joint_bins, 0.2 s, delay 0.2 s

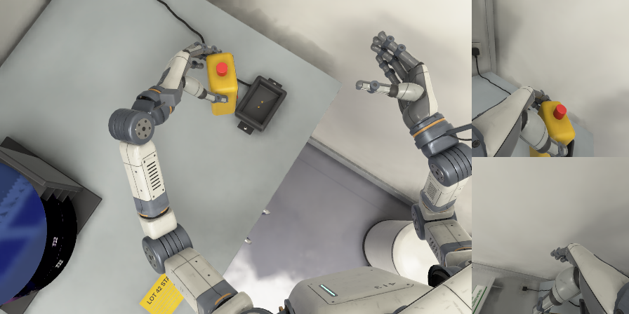R joints 17 15 -1 144 19 -76 112, 469 -119 335, 65 76 3, 73 -61 -29, 96, tips 15 -12 123, 21 106 124, 4 106 125, -13 107 122, -28 104 102. L joints 39 30 -4 88 72 -77 29, 544 146 225, -3 -81 -59, -100 4 -1, 81, tips 15 7 123, 20 -89 126, 3 -89 126, -13 -89 122, -27 -78 109. Torso joints 617. Camera 259 183 1018, 14 -4 -99, -21 -98 1

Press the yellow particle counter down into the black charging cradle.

128 128 128 128 128 128 128 255 128 128 128 128 128 128 128 128 128 128 128 128 128 128 128 144 119 119 102 140 114 103 175 128 128 128 128 128 128 128 128 128 128 128 128 128 128 128 128
